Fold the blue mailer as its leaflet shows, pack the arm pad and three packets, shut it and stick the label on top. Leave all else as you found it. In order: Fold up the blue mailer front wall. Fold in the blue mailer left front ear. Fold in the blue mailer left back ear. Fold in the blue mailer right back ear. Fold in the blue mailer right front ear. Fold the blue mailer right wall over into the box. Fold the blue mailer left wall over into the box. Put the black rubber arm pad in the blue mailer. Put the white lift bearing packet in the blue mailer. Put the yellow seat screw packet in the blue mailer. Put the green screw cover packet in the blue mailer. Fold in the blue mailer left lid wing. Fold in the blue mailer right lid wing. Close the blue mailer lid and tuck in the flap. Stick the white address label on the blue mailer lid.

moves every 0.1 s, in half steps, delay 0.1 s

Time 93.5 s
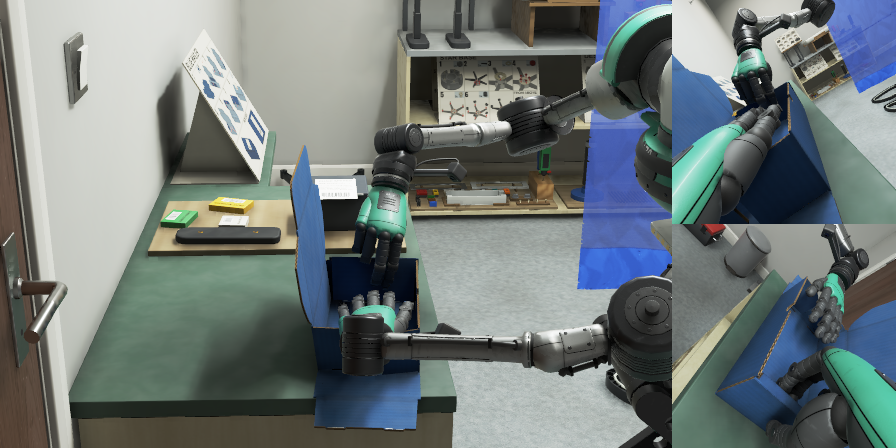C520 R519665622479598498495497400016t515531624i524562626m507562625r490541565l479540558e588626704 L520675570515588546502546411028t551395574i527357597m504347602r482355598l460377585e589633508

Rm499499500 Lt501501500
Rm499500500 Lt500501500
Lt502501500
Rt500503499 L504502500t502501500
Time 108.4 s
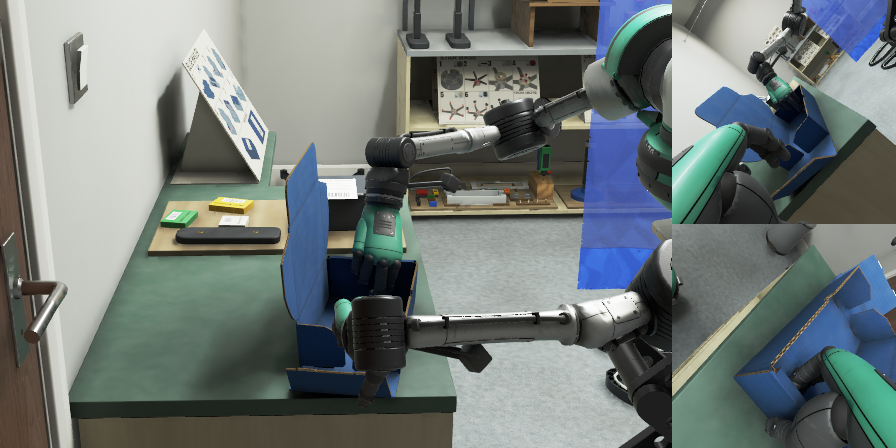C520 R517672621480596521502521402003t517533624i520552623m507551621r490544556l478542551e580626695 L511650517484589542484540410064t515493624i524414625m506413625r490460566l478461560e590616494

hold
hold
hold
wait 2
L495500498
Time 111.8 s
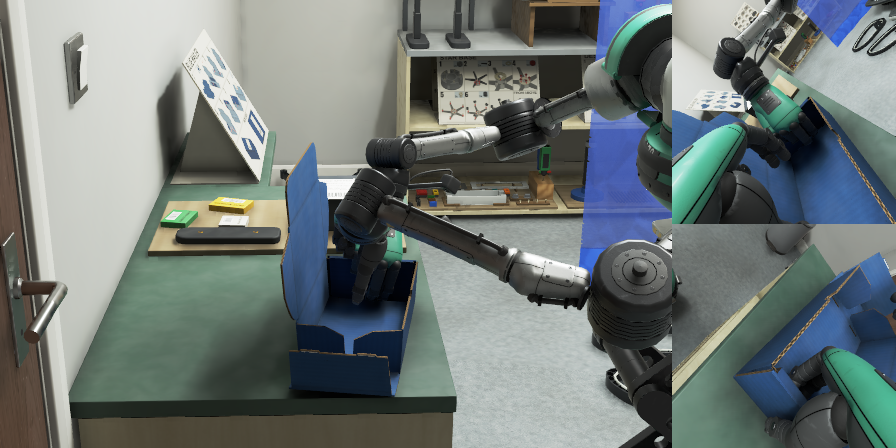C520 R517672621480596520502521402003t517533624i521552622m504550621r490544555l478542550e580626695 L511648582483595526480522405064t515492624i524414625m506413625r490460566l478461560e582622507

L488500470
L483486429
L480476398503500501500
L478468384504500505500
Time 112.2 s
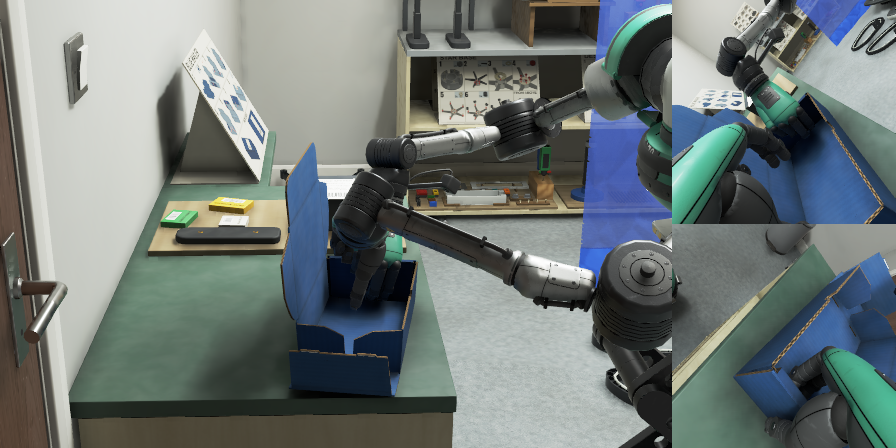C520 R517672621480596520502521402003t517533624i521552622m504550621r490544555l478542550e580626695 L510646572483595526480522405064t515493624i524414625m506413625r490460566l478461560e583621505

L480456383507502508500e518472463
L482452387512504508500e512470470
L480478388513504506500e506480483
L477512391514504503500e497490497
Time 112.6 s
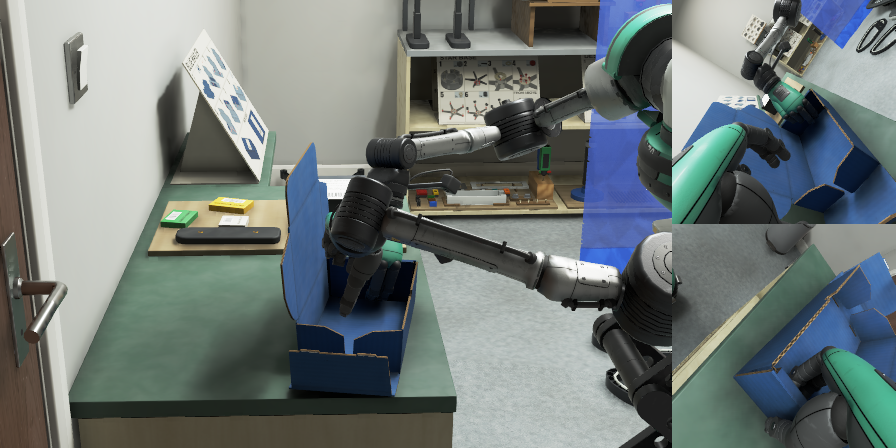C520 R517672621479596520502521402003t517533624i521552622m504550621r490544556l478542550e580626695 L506637544477591534477529407064t515493624i524414625m506413625r490460566l478461560e588615496

L479526409513504501500
L483526436509504501500
L489518466504502499500
hold
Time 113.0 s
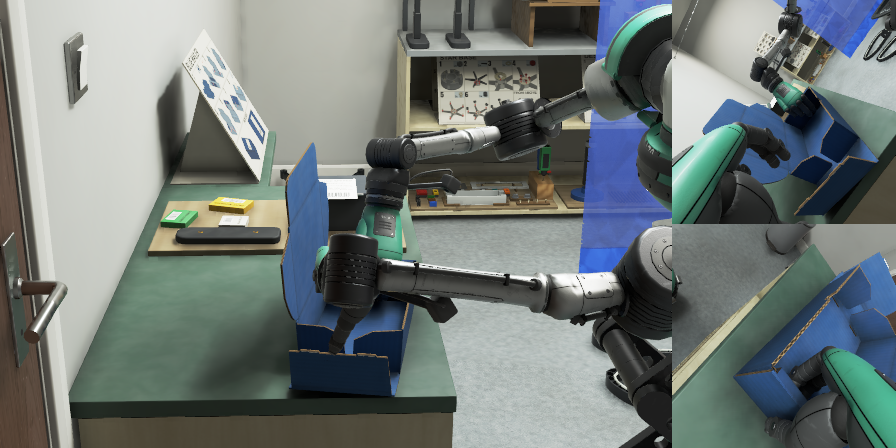C520 R517672621480596521502521402003t517533624i521552622m504550621r490544555l478542550e580626695 L504641529477588542474536410064t515493624i524414625m506413625r490460566l478461560e585614498

hold
hold
hold
L496504500500500500500
R499528503t501522492i500494498m501496498 L494506502t500493500i500506500m500506500
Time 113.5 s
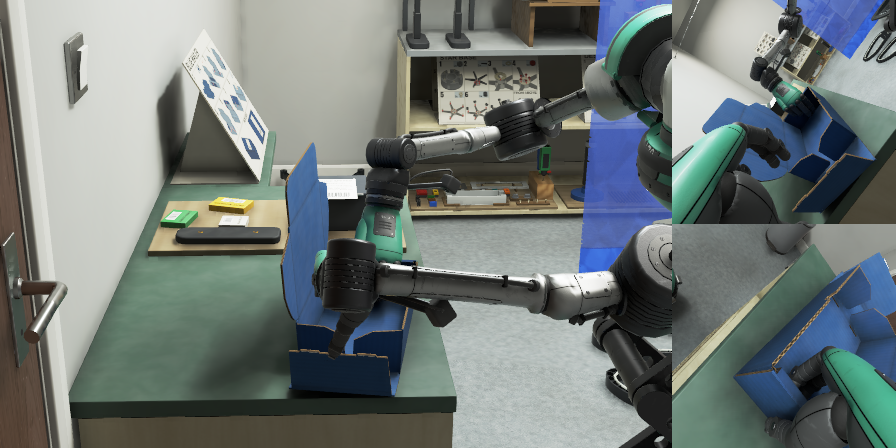C520 R517672621480596521502521402003t517533624i521552622m504550621r490544555l478542550e580626695 L504641529477588542474536410064t515493624i524414625m506413625r490460566l478461560e585614498

R499522503t500499500i500499500m500499500 L495510509497498499500t500488500i500511500m500511500
R499516503i500501500m500501500 L496514517494498496500t500487500i500512500m500512500
R500508504t500499499i500503500m499502500 L497516520494498496500t500489500i500512500m500512500
R498500507t500500499i500505501m499504500 L501516523494500496500t500491500i500505500m500505500
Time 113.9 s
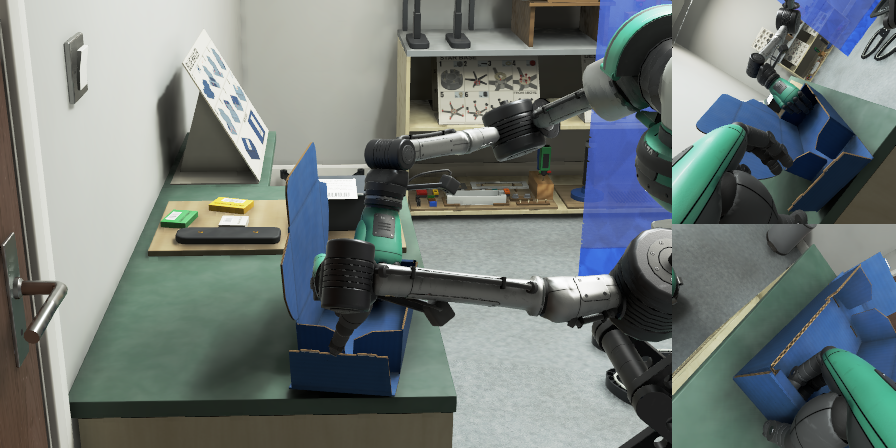C520 R517672621480596521502522402006t518530625i521551621m504550621r490544556l478542550e580626695 L503643531478589539476534409042t515481624i524425625m506424625r490460566l478461560e586615498

R498494507t500499499i500505501m499504500 L501516523494498496500t500498500i500505500m500505500
R500484506496504500500t499495500i501512503m500510502r500498504l500499503 L501516523494498496500t500498500i500504500m500504500
R503468503487510499500t498496500i502514503m501511503r500499503 L502518521494498496500t500501500i500501500m500501500
R504452505481516497500t498498501i502510503m502510504r500498506l501498506 L503522518t501490498i499505499m500505498r500500499l500500499
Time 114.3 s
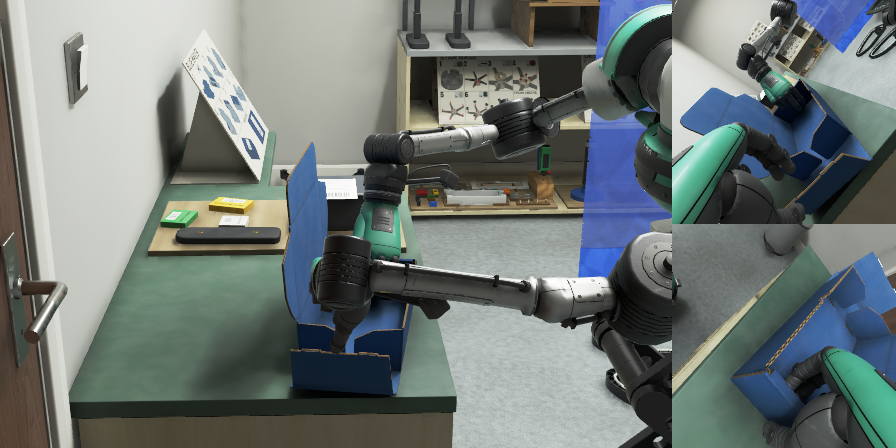C520 R517669622482597517499517402020t517527624i522564624m504560622r490542558l478541553e581625697 L503647537481592534478530407030t515476624i524432625m506431625r490460566l478461560e586617499

R504434505479518495500i502503501r500499503l501499503 L504524516497500499500t500499500i500501500m500501500r500499500l501500500
R499430487480516497500t499501500i501498500m502503501 L503526512t500495499i500504499m500504499
R494436457481514497500i501498500m501502501r500498504l500500502e486488491 L502526510t501486496i499508498m500508498r500499498l501500498
R489460427486510497500l500500503 L501528508t500498500i500501500m500501500r500501500l500500499
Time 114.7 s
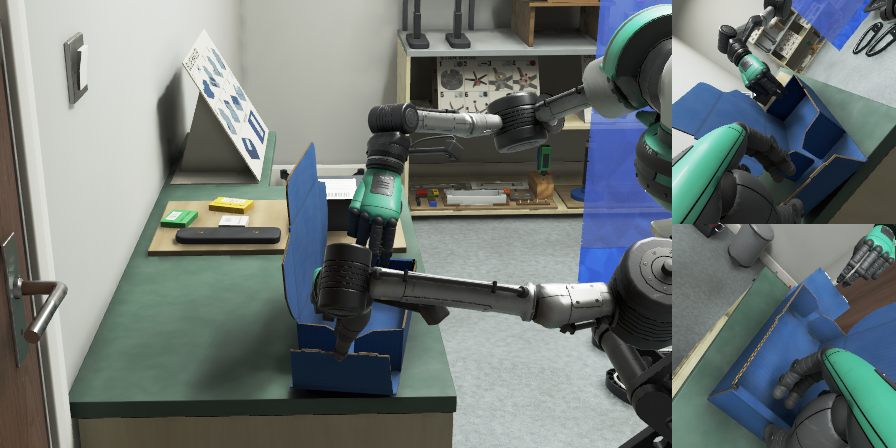C520 R518656620486599506488504401024t516526625i524566625m506565625r490541561l478540556e582624700 L504652539481593533478529407022t515472623i523435625m506434625r490459566l479461560e586618499

R484490405l500500502 L500528506t499505502i501497501m500497501r500500501l500500501
R485528413500502500500r500500502l500500502 L500528506t499510503l500500501
R492566447r500501501l501500501 L500524506r500500501
R498582479 L502518506
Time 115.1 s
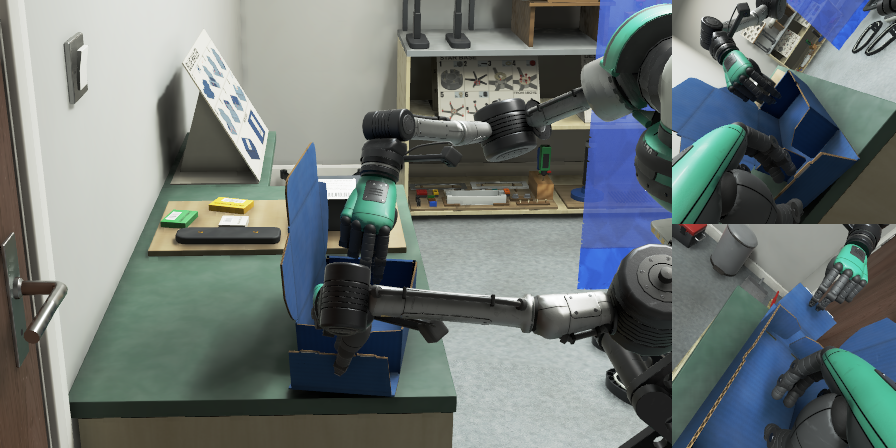C520 R515659601487599503485501401024t515527624i524566625m506566626r490540566l478540559e575626687 L504659541481592533478529407025t515473624i524434625m506433625r490460566l479461560e587621501

R500574496 L502512506
R500556500 L501508504
R502544499
R502534499 L500502500
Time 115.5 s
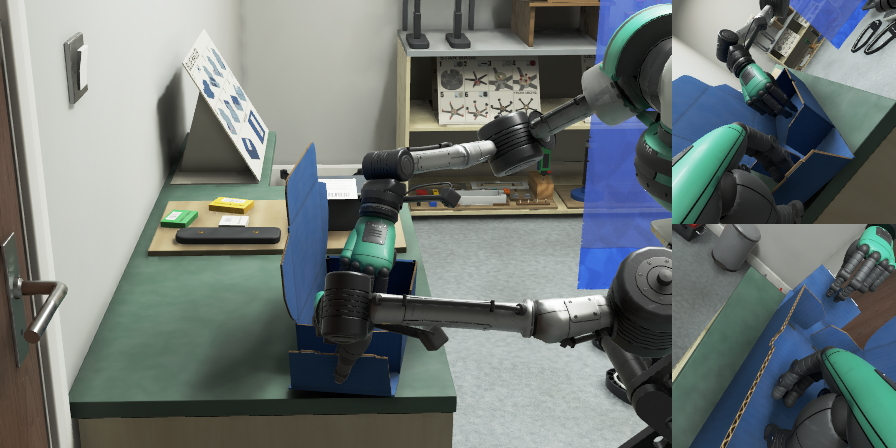C520 R515671600487599502485500401024t515527624i524566625m506566626r490540566l479540559e577630685 L504660542481593533478529407025t515473624i524433625m506433625r490460566l479461559e587622501

R501532504i500502501
R502538506i500504501
Ri500505502
Rt500501501
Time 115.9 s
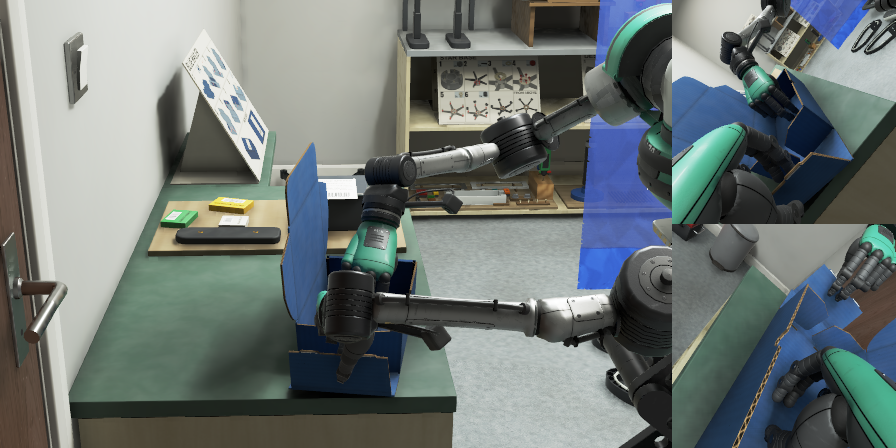C520 R515672599486599501484499401023t514526624i523563624m506566626r490540566l479540559e578631685 L505660542481592533478529407025t515473624i524433625m506433625r490460566l479461559e587622501

Rt501503500i501503501m500498499
Rt501509498i501500500m500496498r500500498l500500498
Rt502512497i500498500m500495498r500500497 Lt500494500i500505500m500505500
Rt501510498i500498500l500500497
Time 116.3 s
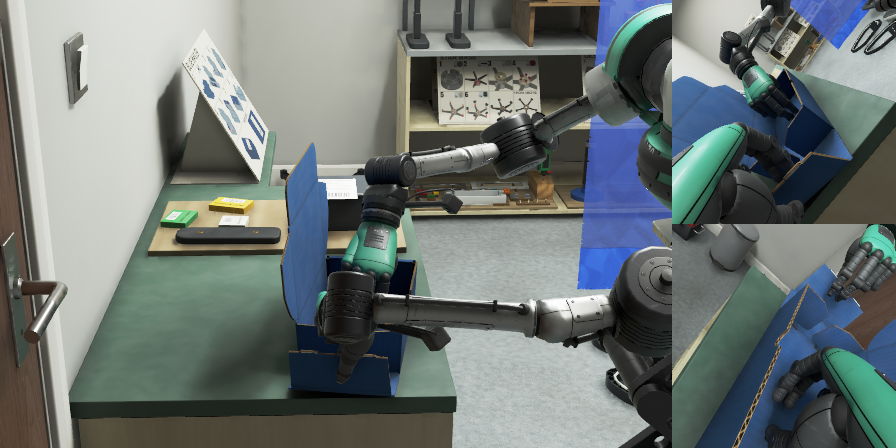C520 R515672599486599501484499401020t514527624i523563624m506563624r490540564l479540558e578631685 L505660542481592533478529407024t515473625i524434625m506434625r490460566l479461559e587622501

Rt502512497i500497500m500497499r500500497 Lt500494500i500505500m500505500
Rt501505499m500499500r500500497l501501498 Lt500495500i500505500m500505500
Rt501501500i501501501m500501500r500500497l501501498 Lt500495500i500505500m500505500
Rt500496502i501503502m500503501r500500497l500501498 Lt500495500i500505500m500505500
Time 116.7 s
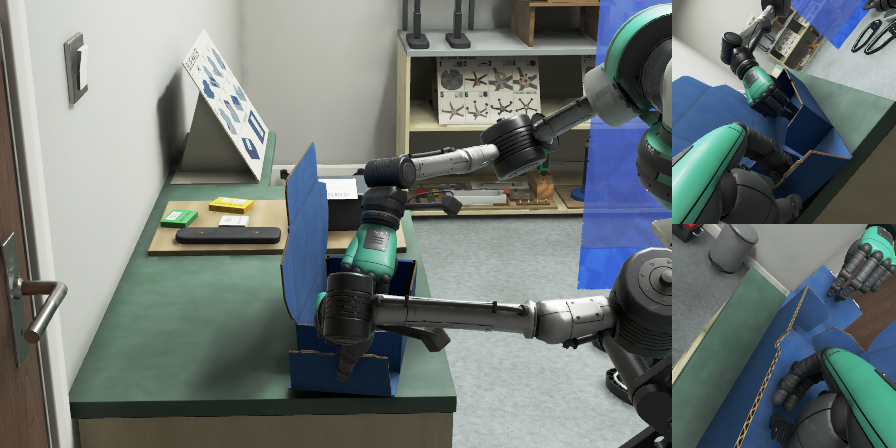C520 R515672598486599500485498401008t515537621i523560622m506561623r490540561l479541555e578631685 L505660542481592533478529407010t515465625i524441625m506441625r490460566l479461559e587622501

R501534513t500495502i501504502m500503501l500500498 Lt500495500i499505500m500505500
Rt500494502i501505502m500503501r500501499 Lt500495500i499505500m500505500
Rt500493502r499501500l500499501 Lt500495500i500506500m500505500
Rt500492503r499501502l500499502 Lt500498499i500502499m500500499
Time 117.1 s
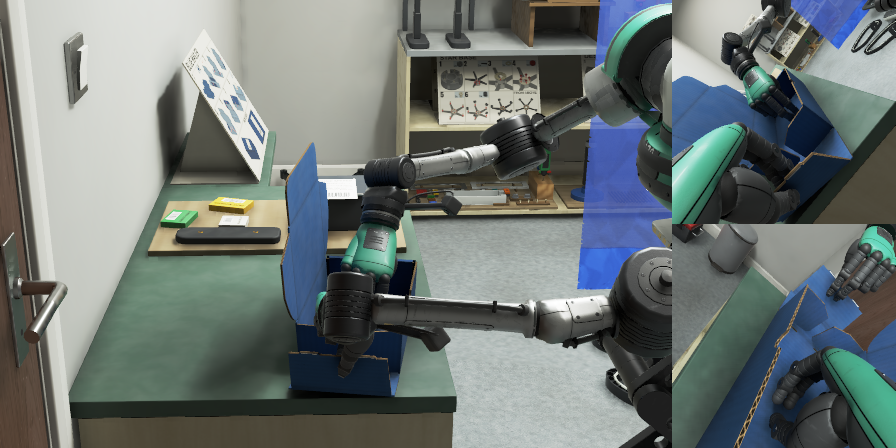C520 R515672599486599500485498401009t516538622i523560623m506564624r490541559l479541553e578631685 L505660542481592533478529407001t515462625i524445626m506446625r490460566l479461559e587622501

Ri501505503r500500503l500499503 Lt501484493i498508496m499506496r500500498l500500499
Rt500491503m500501501 Lt504469485i496514493m499512493r500500497l500500497
Rr500500502l501500502 Lt505462478i495519490m498517490l501500497
Rr500500502 Lr500500497
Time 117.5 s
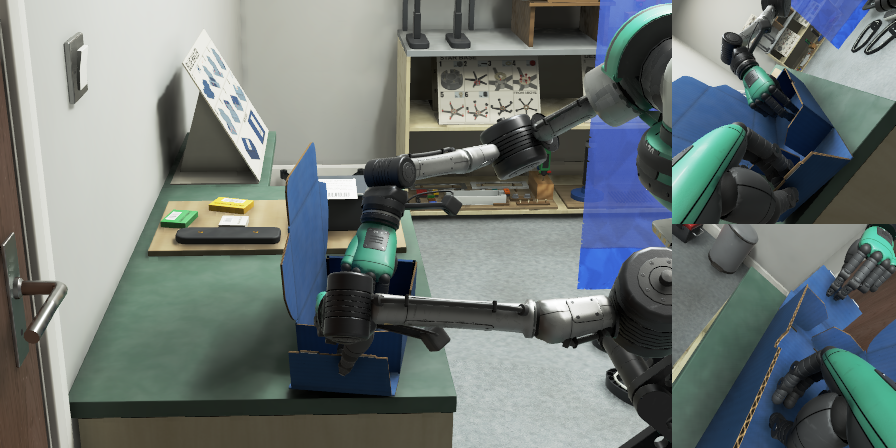C520 R515672599486599500485498401010t516538622i523560623m506565625r490541562l479539556e578631685 L504660542481592533478529407000t515459624i524446625m507447624r490460564l479461557e587622501

Ri501506502 L496498501i495520491r500500497l501499498
Rl500500501 L497494503l501500498
Rr500500501 L499482509496498500500r500500497l500500498
Rt499490502 L501470519489496500500i495520490l500500498e506486483
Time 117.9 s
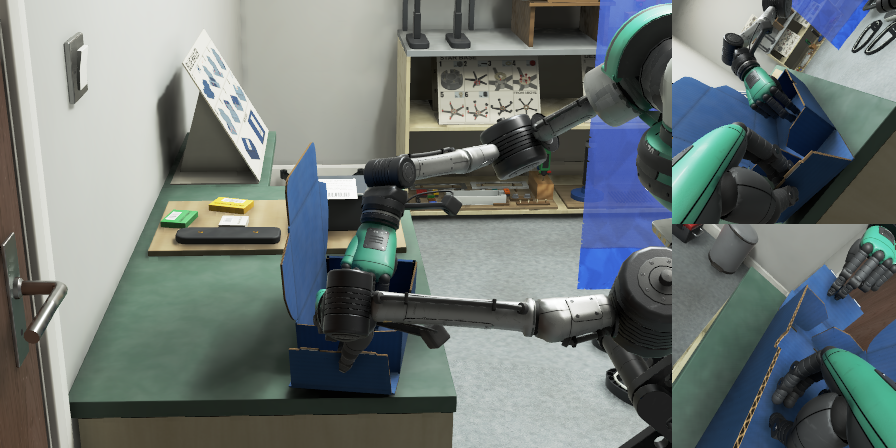C520 R515672599486599500485498401010t516538622i523560623m506566625r490541564l479540558e578631685 L505659542481593533478529407000t516459624i524446626m507447624r490460561l479460555e587622501

L503460535486496501500e506482483
L504456550484496502500m497517490r500499497l500499498e500486489
L507458562484496502500e496488495
L508466570484496502500
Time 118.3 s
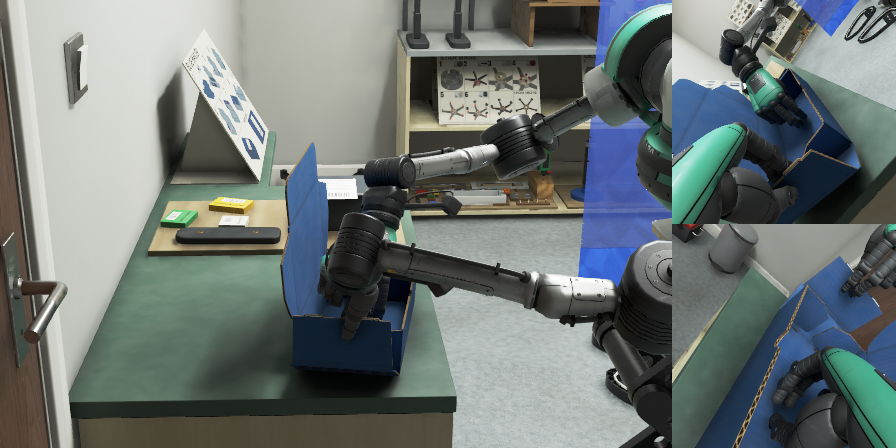C520 R515672599486599500485498401011t515537622i523560623m506565625r490541564l479540558e578631685 L506650552479596520482516403000t515458623i524447625m507446625r490460558l479459552e587618498

Rl500500501 L507476572484496502500i495519490r500499499l500499499
L507488572484496502500t506465480m498520488l500499499
L505498569486496501500
L504508561487496501500m498521487r499499499
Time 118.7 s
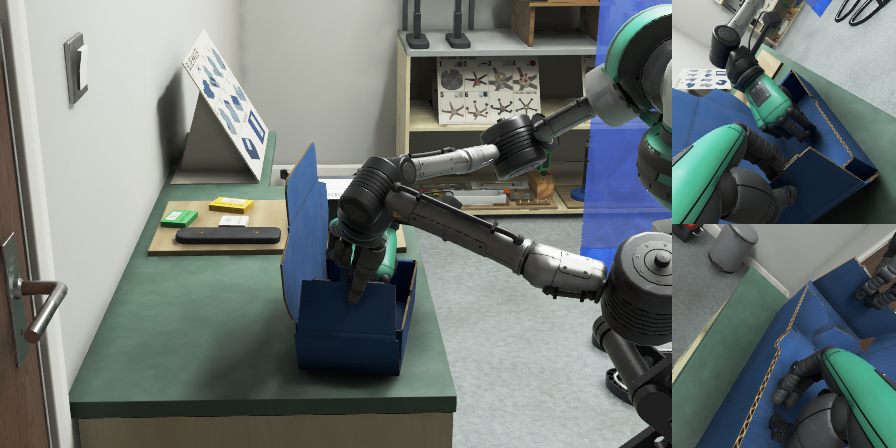C520 R515672599486599500485498401011t515537622i523560623m506565625r490541564l479540559e578631685 L508646565476597508484504401000t514458623i524447625m506445626r490459557l478458551e585617500

L500512545490498502500
L498516529494500500500
L493512505
L489506478507502497500
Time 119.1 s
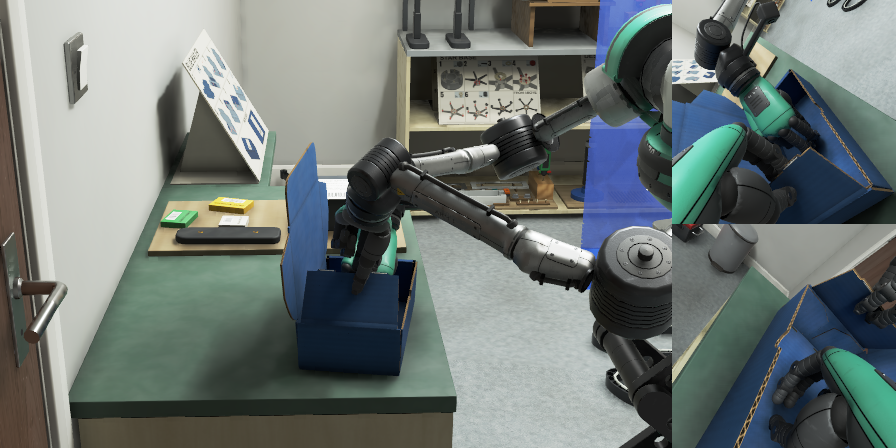C520 R515672599485599500485498401012t515536622i523560623m506565625r490541564l478540559e578631685 L509646572474597499486496401000t514458623i524447625m506445626r490458556l478458551e582617503

L485506452511502496500
L481510430511502496500
L481518424512504497500t508466481m498521486r500499499e519498477
L482524426514504497500e519500482
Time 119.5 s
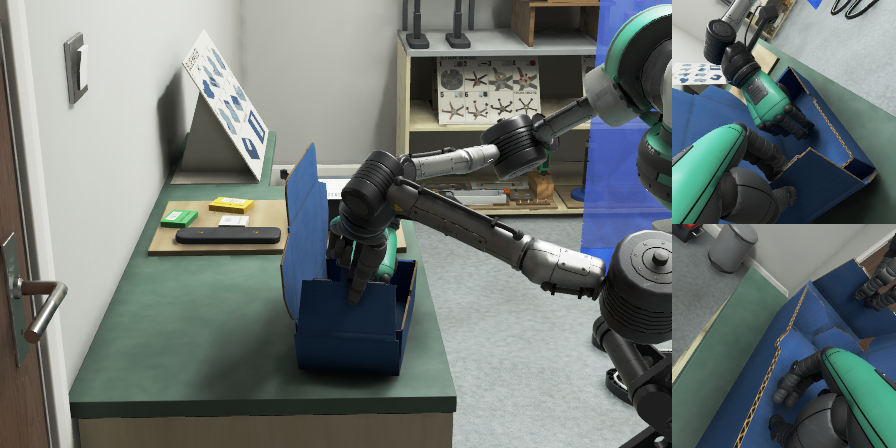C520 R515672599486599500485498401012t515536622i523561623m506566625r490541565l478540559e578631685 L508647561476597506485502401000t514458623i524447625m506445626r490458556l478458551e584617500

L484522444512502497500e513502489
L492514473
hold
hold
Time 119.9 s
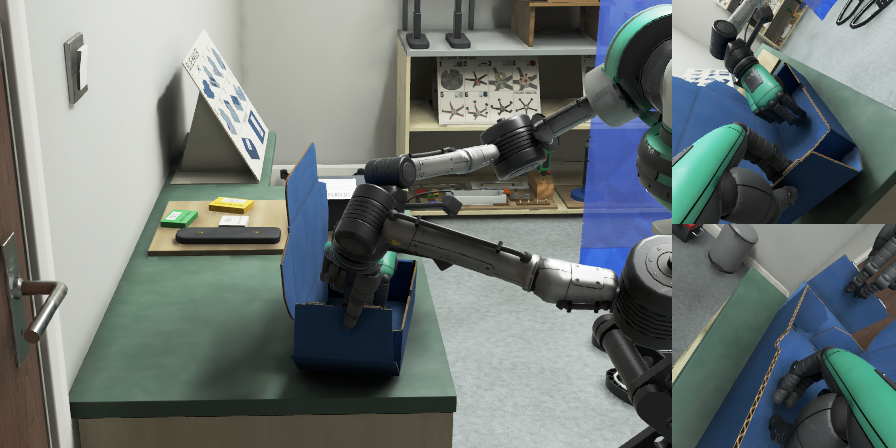C520 R515672599486599500485498401012t515536622i523560623m506566625r490541564l478540559e578631685 L506650552477596513483509402000t515458623i524447625m507446625r490457556l478458551e587617498

Lt505473486i496514493m498515491
L496502500t502490496i499505498m499505497
L496496500t500501500i500499500m500499500
L496488500t500501500i501499500
L494470496t500501500i500498500m500498500
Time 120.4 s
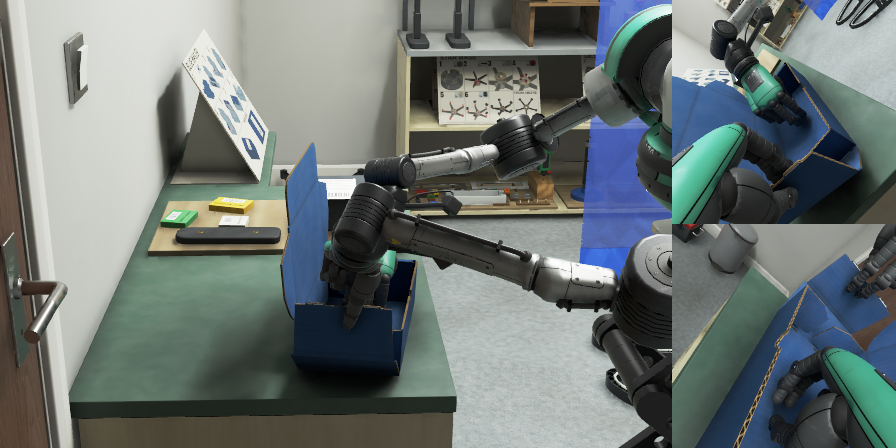C520 R515672599486599500485498401012t515536622i523560623m506566625r490541564l478540559e578631685 L506648552477597513484509402001t515461624i524445625m507445625r490457556l478458551e587616497

L494458485504502499500t500502500i500498500m500498500
L492474452519506499500t500505500i500494500m500495500r500501501l500501501
L488504421536510499500t500512500i500489500m500490500r500501502l500500503
L488544425542512498500t500516500i500485500m500485500r500500505l500501503
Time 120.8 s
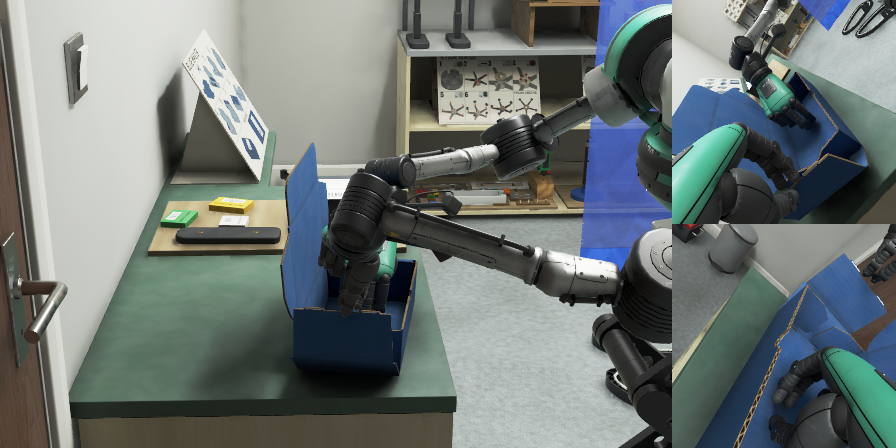C520 R515672599486599500485498401012t515536622i523561623m506566625r490541565l478540559e578631685 L505643543478594527480522405011t515466624i524439625m507439625r490458557l478459552e588616497

L490572448542512498500t500517500i500485500m500484500r500501504l501502506
L493580477533510498500r500501507
L494574500525508497500l500500503
L497548520517506495500i499498500r500501504l500500502
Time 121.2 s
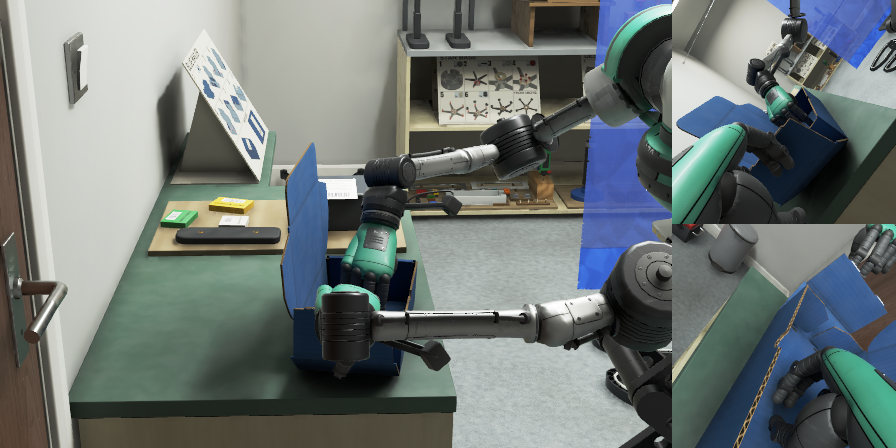C520 R515672599486599500485498401012t515536622i523560623m506566625r490541565l478540559e578631685 L504657537482583552473547416043t515482624i524425625m507424625r490459564l478461558e583621504

L501522536512504493500r500500502
L501502540508502493500
L502492542507502491500l501500501
L503484546505502490500
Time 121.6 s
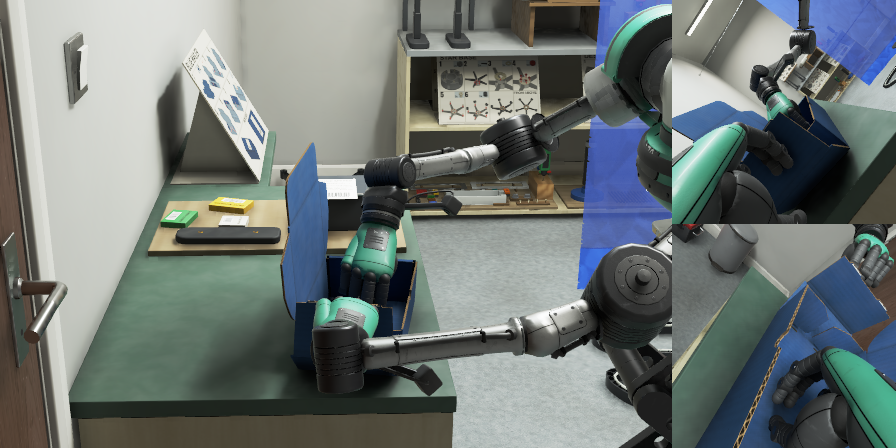C520 R515672599486599500485498401012t515536622i523560623m506566625r490541565l478540559e578631685 L505659544487580559473554420044t515483624i523424625m507423625r490460566l478461559e582623508

L504480550505502490500e504504499
L503482552506502493500
L503488552507502495500i501499500
L503498552
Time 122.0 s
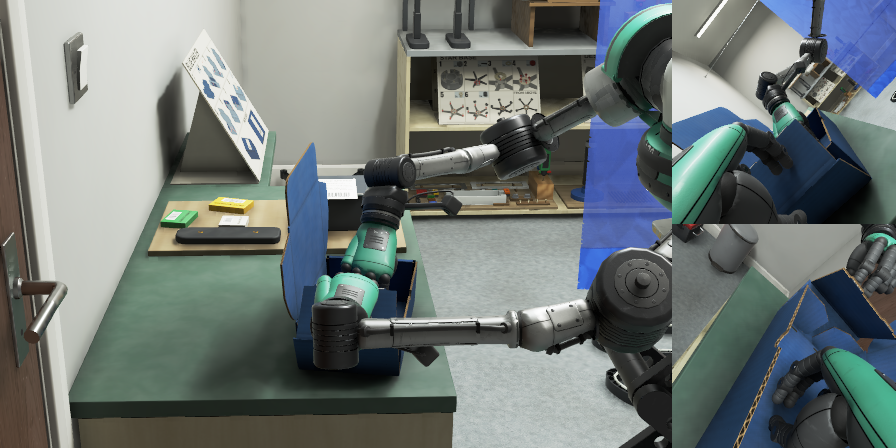C520 R515672599486599500485498401012t515536622i523560623m506566625r490541564l478540559e578631685 L507654555492578562475559423044t515483624i523424625m507423625r490459566l479461559e583624508

L504508550
L502520544494498500500
L503528535484496502500
L502530527474494504500t501500501
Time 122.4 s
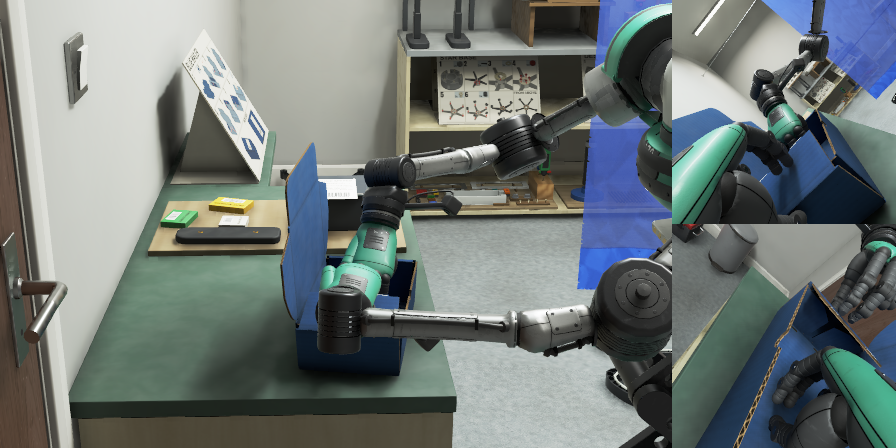C520 R515672599486599500485498401012t515536622i523560623m506566625r490541565l478540559e578631685 L509657566492581558476555420045t514483624i524423625m507423625r490459566l479461559e585628509

L502530521464492506500i499501500
L501526514455490507500
L500520506452488508500t500499500
L499516496452490508500e501472474
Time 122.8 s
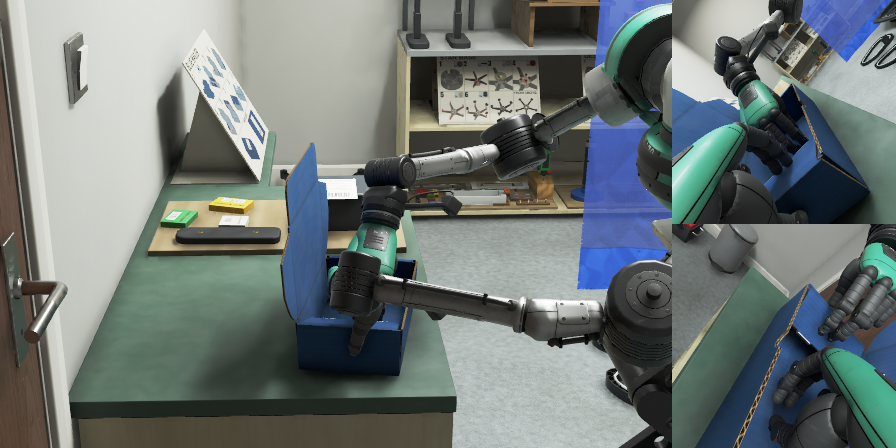C520 R515672599486599500485498401012t515536622i523560623m506566625r490541565l478540559e578631685 L510663568484594529480526405045t515483625i523423625m507423625r490459566l479461559e587626505

L496512491457492506500i500502500
L496510491472494505500
L495512493487496501500m499501500
L494512496i500504500
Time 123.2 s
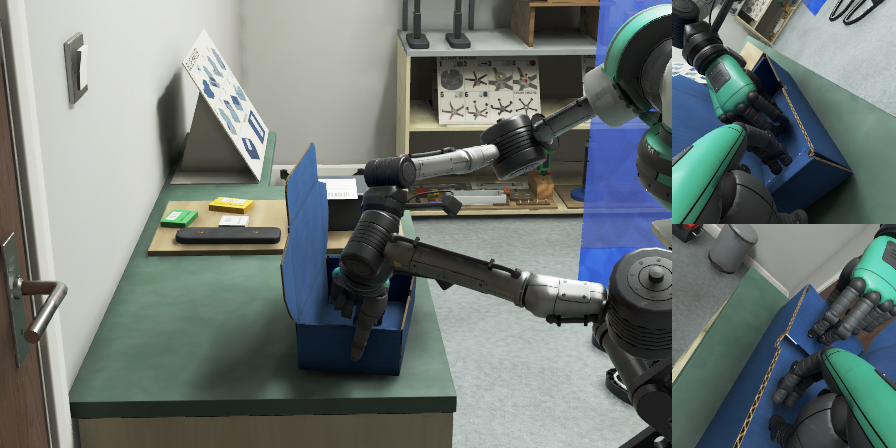C520 R515672599486599500485498401012t515536622i523561623m506566625r490541565l478540559e578631685 L510665565480598507485504401045t515482625i523422625m507423625r490459566l479461559e586622502

L495510498
hold
Li500503500
hold
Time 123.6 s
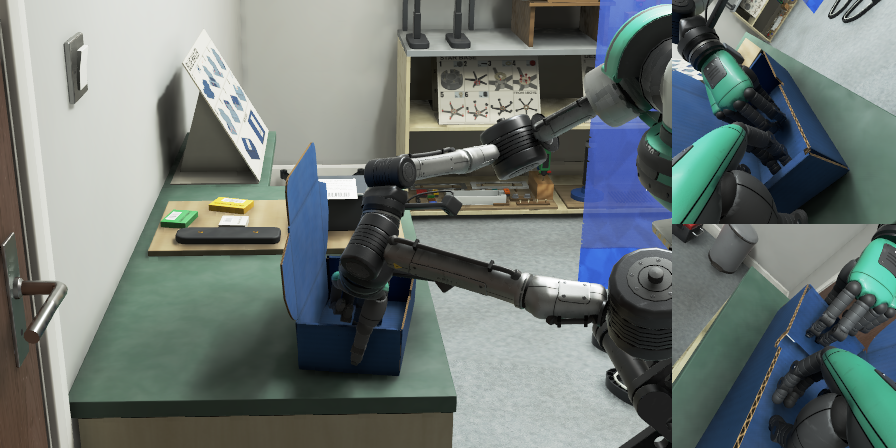C520 R515672599486599500485498401012t515536622i523560623m506566625r490541565l478540559e578631685 L509666565480598507485504401044t515482625i523424625m506424625r490459566l479461559e586623502

Li501503500
Lt500497500i500502500m500502500
Lt500495500i500501500m500505500
Lt500495500
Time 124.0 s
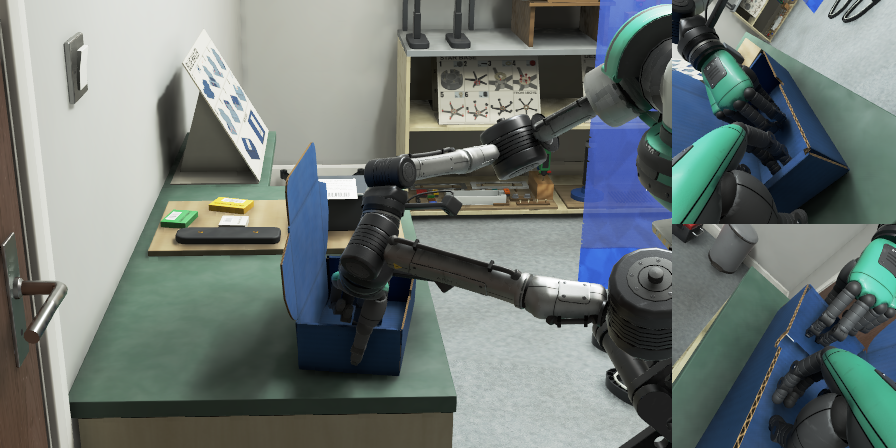C520 R515672599486599500485498401012t515536622i523560623m506566625r490541565l478540559e578631685 L509666565480598507485504401042t515481625i524424626m506424625r490459566l479461559e586623502

Lt500495500i500500499m500499500
Lt500496500i500500499
Lt500496500i500501500
Lt500495500i500499501
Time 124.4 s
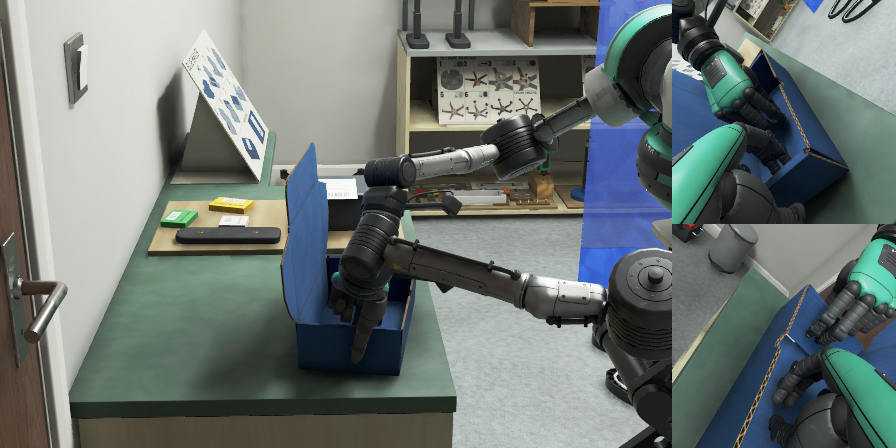C520 R515672599486599500485498401012t515536622i523560623m506566625r490541565l478540559e578631685 L509666565480598507485504401037t515475625i524423625m506424625r490459566l479461559e586623502

hold
L496504500498500501500t500496500
Lt500496500
Lt500496500
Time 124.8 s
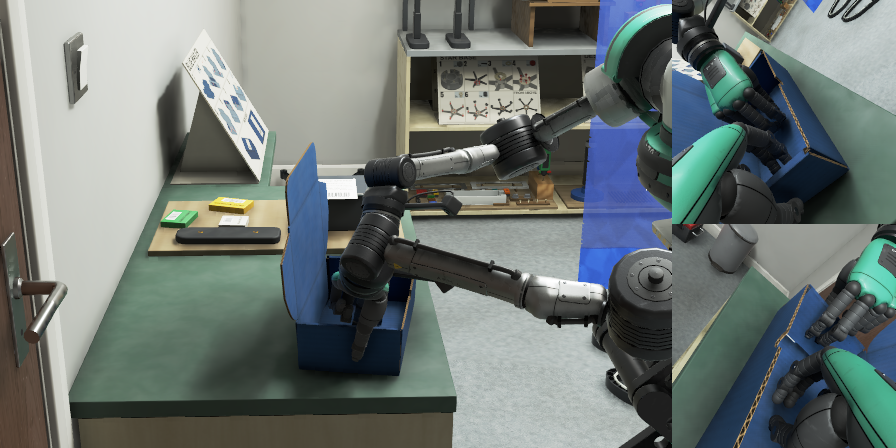C520 R515672599486599500485498401012t515536622i523560623m506566625r490541565l478540559e578631685 L509666565480598507485504401033t515471625i524421626m506423625r490459566l479461559e586623502

Lt499496500
Lt499496500
Lt500496500
Lt500496500
